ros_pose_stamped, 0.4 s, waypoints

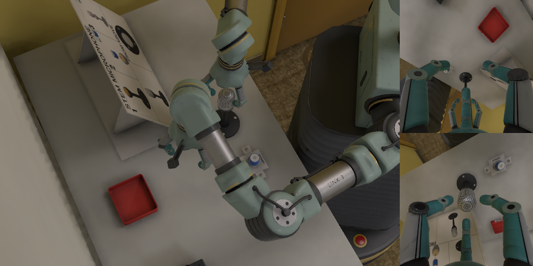R 429 83 196, 0 0 -100, 32 95 0, 58, tips 0 -36 146, 32 19 147, -33 19 147. L 492 288 276, 0 0 -100, 97 24 0, 72, tips 0 44 147, 38 -22 147, -38 -22 147. Base. Camera 403 880 1687, 5 -41 -91, -99 -14 1
right_pose: {position: {x: 0.4286, y: 0.0834, z: 0.1963}, orientation: {x: 0.164, y: 0.986, z: -0.001, w: 0.000}}
right_gripper: {position: 0.0581}
right_thumb: {thumb_x: 0.0000, thumb_y: -0.0364, thumb_z: 0.1464}
right_index: {index_x: 0.0325, index_y: 0.0186, index_z: 0.1466}
right_middle: {middle_x: -0.0325, middle_y: 0.0185, middle_z: 0.1466}
left_pose: {position: {x: 0.4925, y: 0.2884, z: 0.2760}, orientation: {x: 0.616, y: 0.788, z: -0.001, w: 0.001}}
left_gripper: {position: 0.0716}
left_thumb: {thumb_x: 0.0000, thumb_y: 0.0441, thumb_z: 0.1468}
left_index: {index_x: 0.0379, index_y: -0.0216, index_z: 0.1466}
left_middle: {middle_x: -0.0378, middle_y: -0.0217, middle_z: 0.1466}
base: {forward: 0.0000, left: 0.0000, turn_left: 0.000}

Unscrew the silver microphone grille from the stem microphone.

right_pose: {position: {x: 0.4279, y: 0.0834, z: 0.1564}, orientation: {x: 0.169, y: 0.986, z: 0.000, w: 0.000}}
right_gripper: {position: 0.0465}
right_thumb: {thumb_x: 0.0000, thumb_y: -0.0347, thumb_z: 0.1464}
right_index: {index_x: 0.0301, index_y: 0.0175, index_z: 0.1462}
right_middle: {middle_x: -0.0306, middle_y: 0.0176, middle_z: 0.1461}
left_pose: {position: {x: 0.4921, y: 0.2884, z: 0.2762}, orientation: {x: 0.616, y: 0.788, z: -0.001, w: 0.001}}
left_thumb: {thumb_x: 0.0000, thumb_y: 0.0440, thumb_z: 0.1470}
left_index: {index_x: 0.0382, index_y: -0.0216, index_z: 0.1466}
left_middle: {middle_x: -0.0382, middle_y: -0.0218, middle_z: 0.1466}
base: {forward: 0.0000, left: -0.0001, turn_left: 0.000}
